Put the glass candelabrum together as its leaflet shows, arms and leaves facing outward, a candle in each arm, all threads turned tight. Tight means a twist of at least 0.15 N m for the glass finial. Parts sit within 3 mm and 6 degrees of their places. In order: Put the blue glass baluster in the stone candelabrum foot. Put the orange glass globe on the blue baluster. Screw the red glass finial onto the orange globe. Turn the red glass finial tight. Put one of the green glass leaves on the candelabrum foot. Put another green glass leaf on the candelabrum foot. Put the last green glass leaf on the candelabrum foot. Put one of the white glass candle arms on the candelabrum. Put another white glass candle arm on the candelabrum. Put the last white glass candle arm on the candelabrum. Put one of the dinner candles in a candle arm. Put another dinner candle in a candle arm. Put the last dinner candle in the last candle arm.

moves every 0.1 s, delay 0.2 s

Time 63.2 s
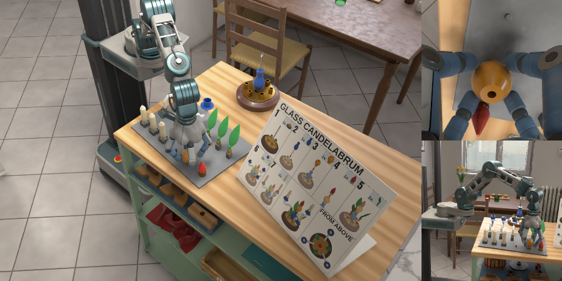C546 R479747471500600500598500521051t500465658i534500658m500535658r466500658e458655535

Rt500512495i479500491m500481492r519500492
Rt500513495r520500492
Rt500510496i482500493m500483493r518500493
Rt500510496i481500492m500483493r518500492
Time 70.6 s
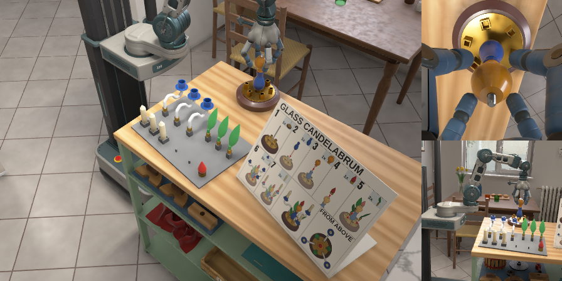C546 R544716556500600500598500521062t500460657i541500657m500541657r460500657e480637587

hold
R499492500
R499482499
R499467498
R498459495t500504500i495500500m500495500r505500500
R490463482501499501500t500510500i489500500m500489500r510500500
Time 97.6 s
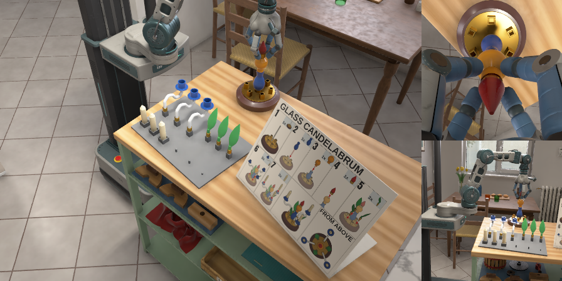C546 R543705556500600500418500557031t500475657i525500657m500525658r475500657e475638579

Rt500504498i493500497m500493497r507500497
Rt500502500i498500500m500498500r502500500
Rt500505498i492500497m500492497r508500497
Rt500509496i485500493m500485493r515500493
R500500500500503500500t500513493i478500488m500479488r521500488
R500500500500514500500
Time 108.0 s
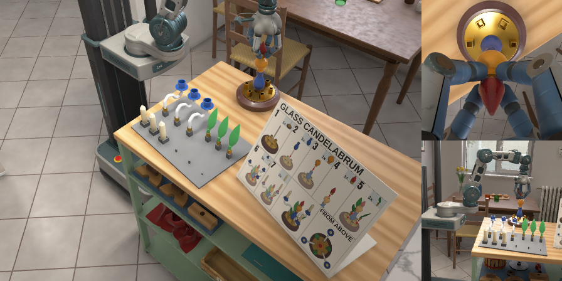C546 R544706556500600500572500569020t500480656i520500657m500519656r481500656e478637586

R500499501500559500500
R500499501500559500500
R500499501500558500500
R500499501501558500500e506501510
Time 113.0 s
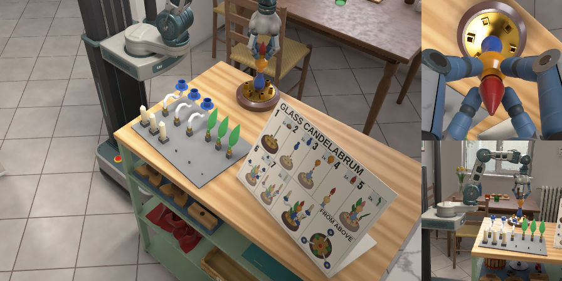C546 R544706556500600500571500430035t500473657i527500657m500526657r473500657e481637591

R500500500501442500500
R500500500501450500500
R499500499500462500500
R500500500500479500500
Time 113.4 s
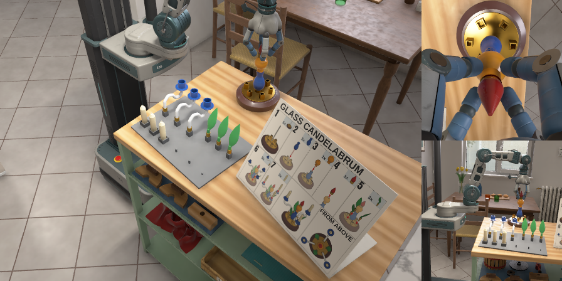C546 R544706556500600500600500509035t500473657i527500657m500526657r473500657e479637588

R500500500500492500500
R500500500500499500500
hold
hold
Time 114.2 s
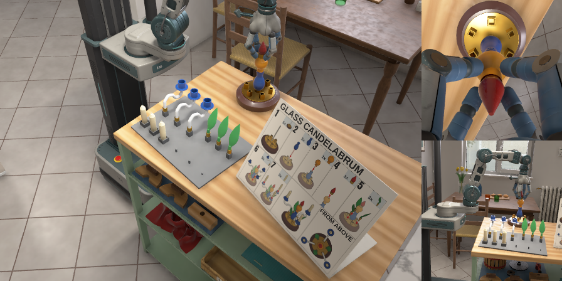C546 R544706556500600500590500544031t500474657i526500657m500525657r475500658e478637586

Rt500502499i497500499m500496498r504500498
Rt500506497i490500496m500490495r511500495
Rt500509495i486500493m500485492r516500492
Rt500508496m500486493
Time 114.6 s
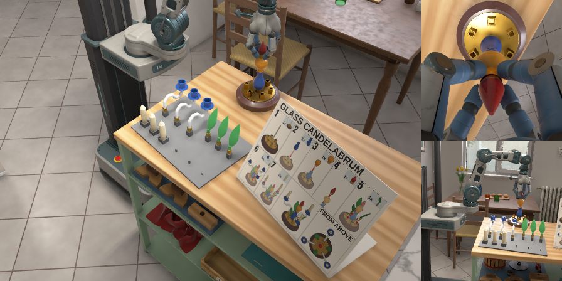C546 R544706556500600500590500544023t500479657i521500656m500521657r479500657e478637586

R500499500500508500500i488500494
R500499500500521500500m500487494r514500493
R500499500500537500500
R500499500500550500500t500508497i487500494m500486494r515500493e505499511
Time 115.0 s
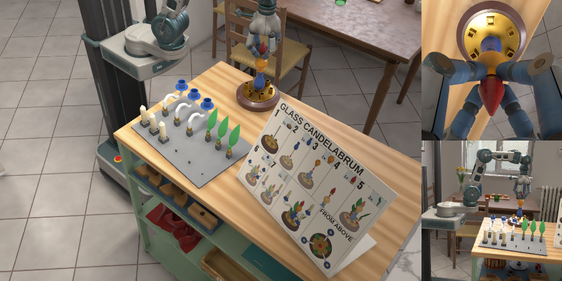C546 R544706556500600500593500536021t500480656i520500656m500520656r480500657e478637586

R500499501500557500500t500509496i485500492m500484492r517500491
R500499501500559500500t500511495i483500491m500482491r519500490
R499499500500559500500i482500491m500481490r521500489
R500499501500559500500
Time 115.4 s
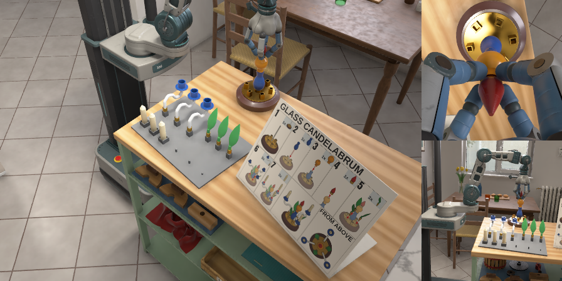C546 R544706556500600500593500464021t500480656i519500656m500519656r480500657e480637590

R500499501500559501500r520500489
R500499501500559501500
R500499501500559500500
R500499501500559500500
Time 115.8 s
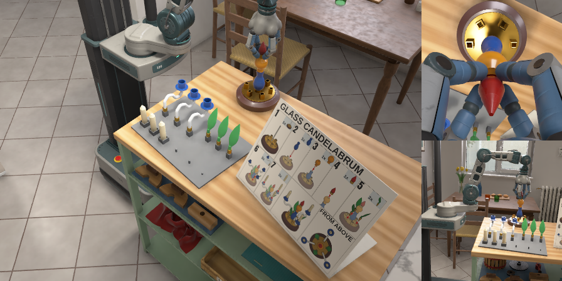C546 R544706556500600500533500406020t500480656i519500656m500519656r480500657e482637593

R500499501500559500500
R500499501500559500500
R500499501499560500500
R500499501500560500500
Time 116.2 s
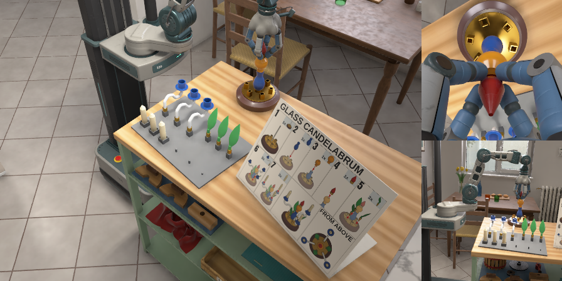C546 R544706556500600501450500414020t500480656i519500656m500519656r480500657e484637596

R500499501500560500500
R500499501500560500500
R500499501500555500500
R500499500500546500500i481500489
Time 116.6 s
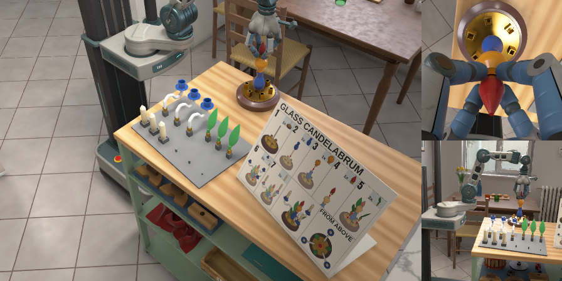C546 R543706556500600500402500482020t500480656i520500656m500519656r481500656e485638599

R500499500500531501500
R500500500500515500500
R500500500500505500500i479500488r517500491
hold
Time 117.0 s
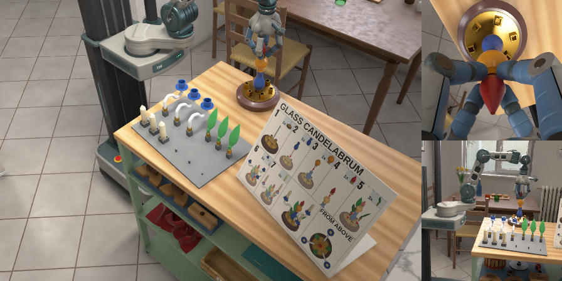C546 R544706556500600500407500537020t500480656i521500657m500519656r482500656e486638600

hold
Rt500508496i484500491m500485492r513500493
Rt500503499i495500498m500495498r505500498
Rt500499500i501500500m500501500r499500500
Rt500497500i503500500m500503500r497500500
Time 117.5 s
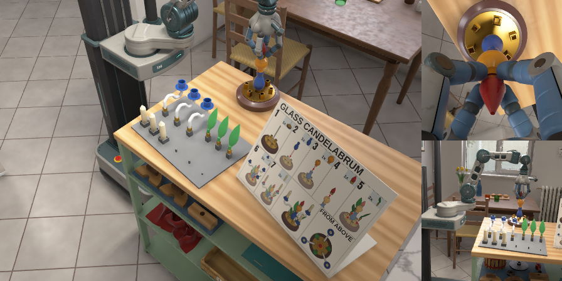C546 R544706556500600500408500539021t500480656i521500656m500520656r481500656e486638600

Rt500495500i505500500m500505500r495500500
Rt500492500i507500500m500508500r491500500
Rt500494501r492500501
Rm500505501
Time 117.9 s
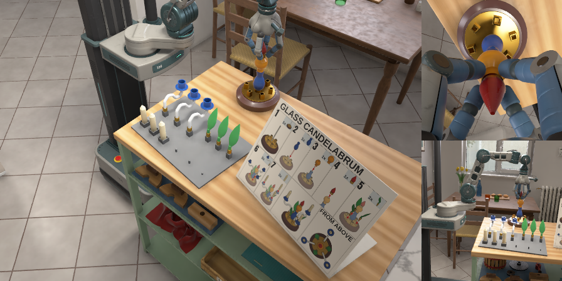C546 R544706556500600500408500539028t500476656i525500657m500523657r478500656e486638600

Ri501500501
Rt500499501
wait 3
R500491500
R500481500
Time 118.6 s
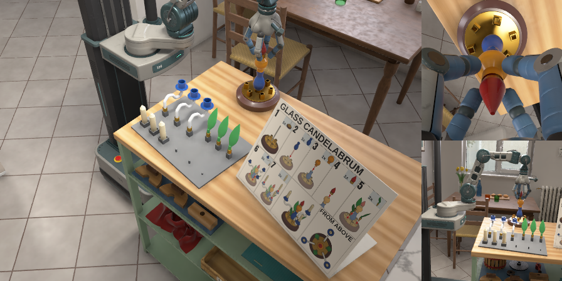C546 R544706556500600500408500539040t500470658i529500658m500529658r471500657e486638600

R499468499
R498457498500499500500e503502499
R496451496499493498500
R493453494498487496500t500505500i495500500m500495500r504500501
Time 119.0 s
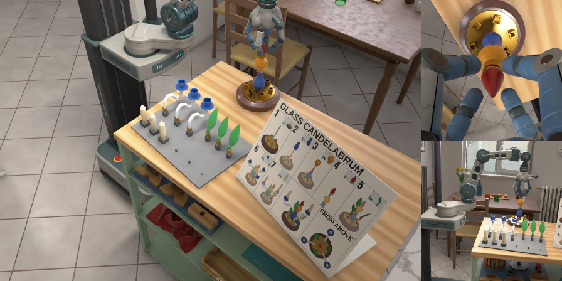C546 R543696556500600500408500539040t500470658i529500658m500529658r471500657e486638600

R487463487496480495500
R484476483495474495500t500503499i495500498m500495498r504500499
R483487482494471495500t500513494i481500491m500481491r519500491
R483494481493472496500t500501500i499500500m500499500r501500500
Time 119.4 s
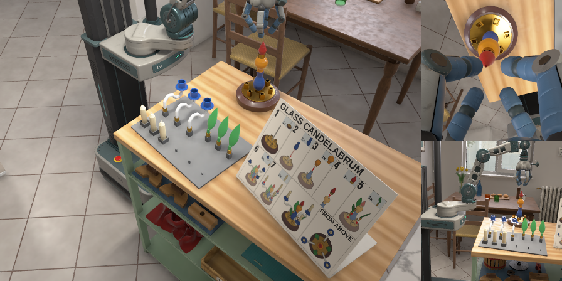C546 R541680553505600497403506522034t500474658i526500658m500527658r473500658e484638599

R482500480493474498500i503500502
R484505479493475499500i509500504
R485510480494477501500m500505502
R485513480494481502500e475499473
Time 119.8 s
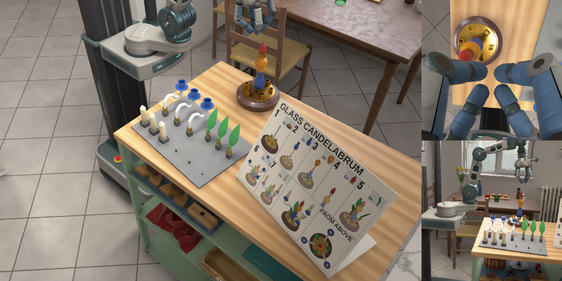C546 R534676545514599491402512481023t500478656i520500656m500520655r480500656e476635597

R487514483495484502500e471499472
R487515483495483503500e471499479
R485521478494479505500e476499486
R483528473492475506500
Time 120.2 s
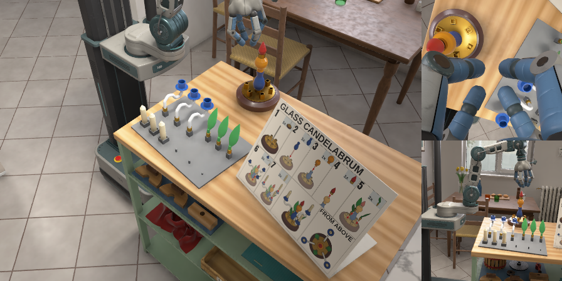C546 R528681537514598487412507453030t500476657i525500657m500524657r476500658e465635587

R481534468492473509500
R480535469493473511500
R481533472495474515500
R482531474496476518500
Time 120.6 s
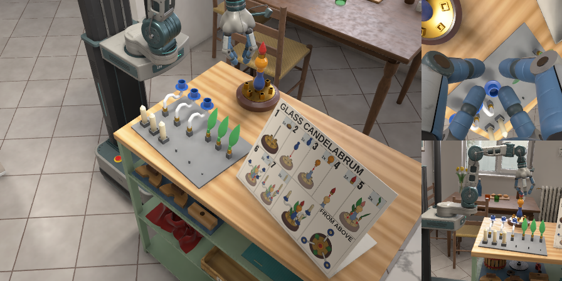C546 R520693525510598481433492426030t500476657i525500657m500524657r476500658e458634582

R483529476499477520500
R484528479501478522500
R484529480502481521500
R485530482503484519500
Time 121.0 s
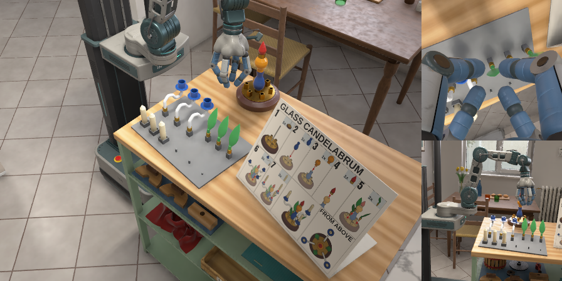C546 R512706514494597477468477408030t500476657i525500657m500525657r476500658e466636576

R488526486502490512500
R493519492
R496509497
hold
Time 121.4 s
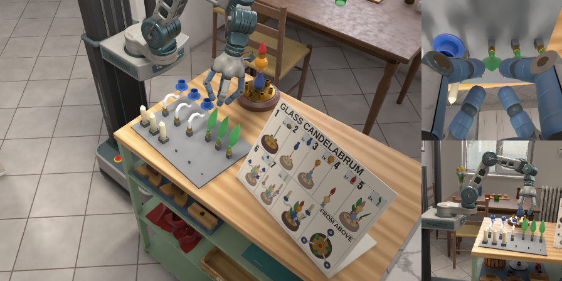C546 R505718506475594478496476403030t500476657i525500657m500525657r476500658e477641569

hold
hold
hold
R499505499
R497511498500499501500
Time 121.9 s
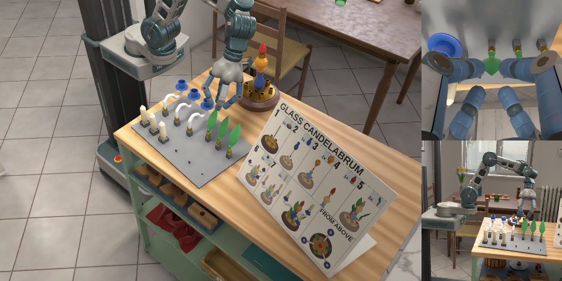C546 R504721505475594477497475403030t500476657i525500657m500525657r476500658e477641568

R494516495
R494518494
R492520493
R493520493
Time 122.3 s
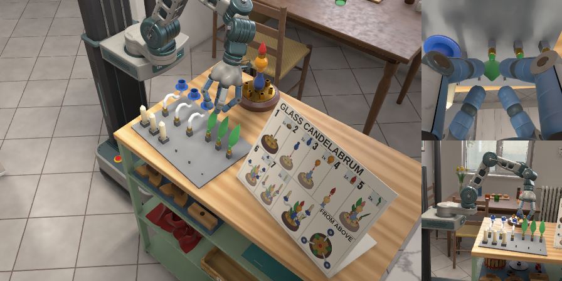C546 R502726504474594477498475403030t500476657i525500657m500525657r476500658e476642567

R494516495
R495511497
R497505498
hold
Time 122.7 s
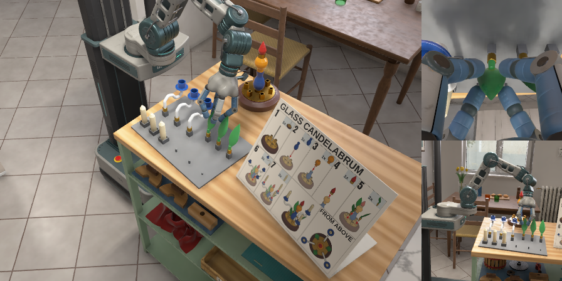C546 R500733501474594477497475403030t500476657i525500657m500525657r476500658e476643564

hold
Rt500505500i495500500m500496500r505500500
hold
Rt500505500m500495500r506500500
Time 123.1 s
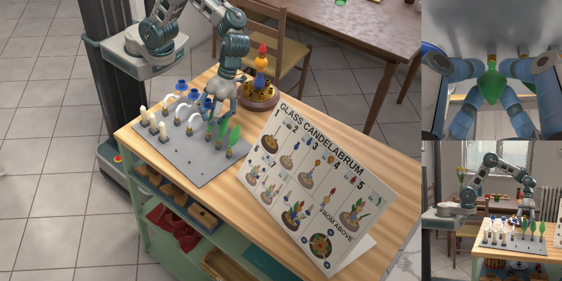C546 R499734501474594477498475403030t500476657i525500657m500525657r476500658e475643564

Rt500505500i495500500m500495500r506500500
Rt500505500i495500500m500495500r506500500
Rt500505500i495500500m500495500r506500500
Ri495500500m500495500r501500500
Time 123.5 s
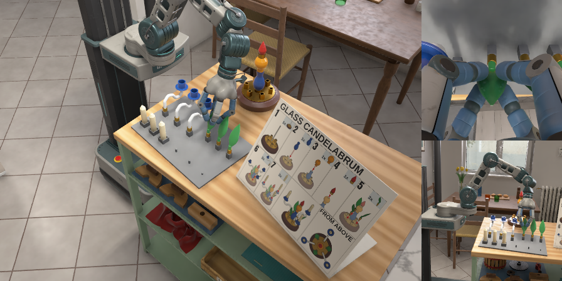C546 R499734501474594477498475403018t500482658i519500657m500519657r482500658e475643564

Rt500501500i499500500m500499500r503500499
Rt500504497i494500497m500495497r507500496
Rt500507496i491500495m500491495r512500494
hold
hold
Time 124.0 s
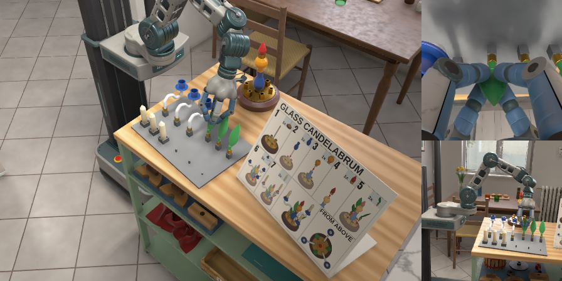C546 R499734501474594477498475403013t500485658i516500658m500516658r484500658e475643564

Rr510500495
hold
Re504500503
hold
R501496501
R500489500
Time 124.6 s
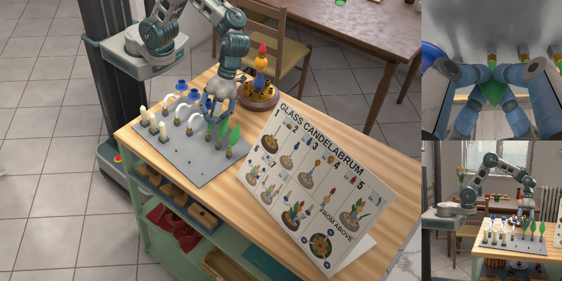C546 R499734501474594477498475403012t500485657i515500657m500516657r485500658e476643565

R502480501
R504473503500501499500
R509471505499503497500
R516473507498506493500
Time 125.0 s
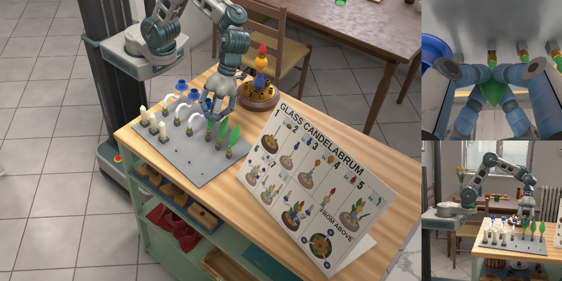C546 R500730501474594477498475403012t500485657i515500657m500516657r485500658e476642566

R526476511498511488500
R535480515498516484500
R542483519498519482500
R545486522499521482500
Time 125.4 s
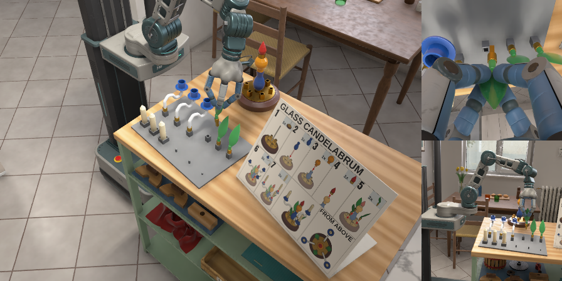C546 R507718504482596477486474404012t500485657i515500657m500516657r485500658e474640570

R546489524501524485500
R546492525503525487500
R547495526505525490500
R546497527507524493500
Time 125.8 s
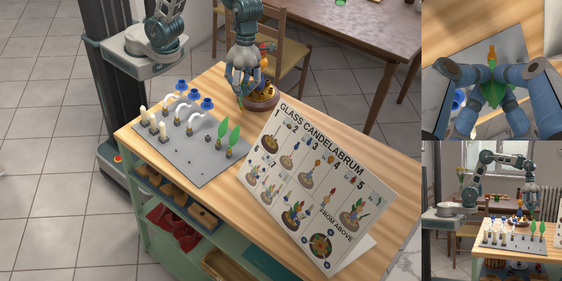C546 R525712513498598478452480415012t500485657i515500657m500516657r485500658e475639575

R546499527510523496500
R546500528513521499500
R535501524512516502500
R519502517507509504500
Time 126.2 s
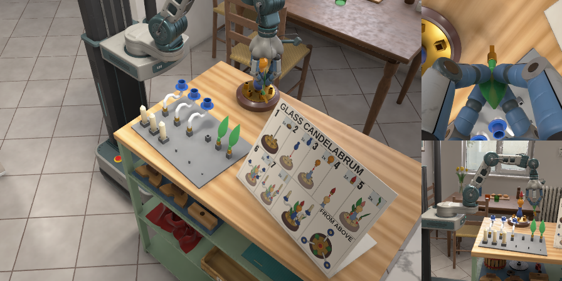C546 R545711525502599488424494436012t500485657i515500657m500516657r485500658e487643576

R514501513505505503500e510516486
R509500512504503504500e496521467
R501501509503503505500e495520473
R499499507501503505500e506514492
